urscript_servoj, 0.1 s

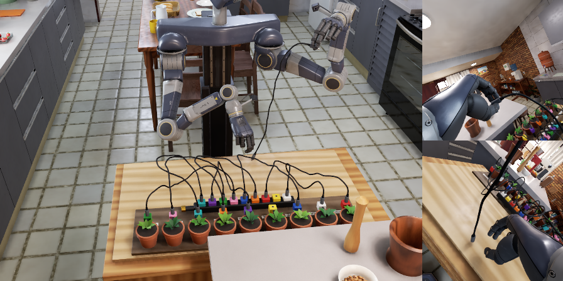R joints 3 40 -69 113 9 -100 55, 376 71 92, 2 3 -100, 95 32 3, 26, tips 15 26 124, 24 67 126, 6 68 125, -10 40 66, -21 39 59. L joints 60 84 -10 92 96 -86 9, 444 290 556, 50 -56 -66, -66 25 -71, 7, tips 15 -35 124, 25 -57 125, 6 -58 125, -10 -43 56, -22 -41 51. Torso joints 625. Base. Camera 1816 -194 1125, -82 7 -56, 9 100 -2
servoj([0.0588, 0.6985, -1.2066, 1.9683, 0.1565, -1.7451, 0.9654]) # right
rq_move(185) # right
set_thumb([0.015, 0.026, 0.124]) # right
set_index([0.024, 0.067, 0.126]) # right
set_middle([0.006, 0.068, 0.125]) # right
set_ring([-0.010, 0.040, 0.066]) # right
set_little([-0.021, 0.039, 0.059]) # right
servoj([1.0507, 1.4629, -0.1802, 1.6030, 1.6800, -1.5016, 0.1484]) # left
rq_move(235) # left
set_thumb([0.015, -0.035, 0.124]) # left
set_index([0.025, -0.057, 0.125]) # left
set_middle([0.006, -0.058, 0.125]) # left
set_ring([-0.010, -0.043, 0.056]) # left
set_little([-0.022, -0.041, 0.051]) # left
set_torso([0.625])
set_base([0.000, 0.000, 0.0000])

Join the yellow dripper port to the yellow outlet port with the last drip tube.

servoj([0.0234, 0.6788, -1.2054, 1.8920, 0.1436, -1.6902, 0.9907]) # right
set_thumb([0.015, 0.026, 0.125]) # right
set_index([0.024, 0.068, 0.126]) # right
set_ring([-0.010, 0.041, 0.066]) # right
set_little([-0.021, 0.039, 0.060]) # right
rq_move(255) # left
set_thumb([0.017, -0.050, 0.119]) # left
set_index([0.023, -0.051, 0.123]) # left
set_middle([0.006, -0.050, 0.121]) # left
set_ring([-0.010, -0.042, 0.056]) # left
set_little([-0.021, -0.041, 0.051]) # left
set_base([0.000, 0.000, 0.0002])
